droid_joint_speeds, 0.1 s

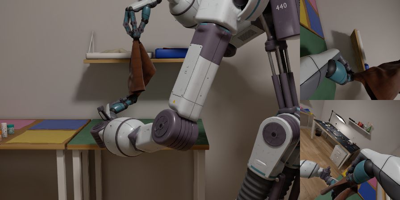R joints 77 24 -51 121 66 -82 20, 547 119 1220, 4 14 -99, 46 87 14, 0, tips 21 49 154, 30 61 154, 6 65 155. L joints 18 22 -14 83 140 -61 -5, 592 108 937, -24 -88 42, -96 26 0, 0, tips 21 -48 154, 30 -63 155, 6 -60 155. Torso joints 541. Base. Camera -784 1398 1202, 69 -71 -14, -72 -70 -1

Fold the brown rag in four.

[0.00, 0.00, 0.00, 0.00, 0.00, 0.00, 0.00, 1.00, 0.000, 0.000, 0.000, 0.000, 0.000, 0.000, 0.000, 0.000, 0.000, 0.00, 0.00, 0.00, 0.00, 0.00, 0.00, 0.00, 1.00, 0.000, 0.000, 0.000, 0.000, 0.000, 0.000, 0.000, 0.000, 0.000, 0.000, 0.000, 0.000, 0.00]
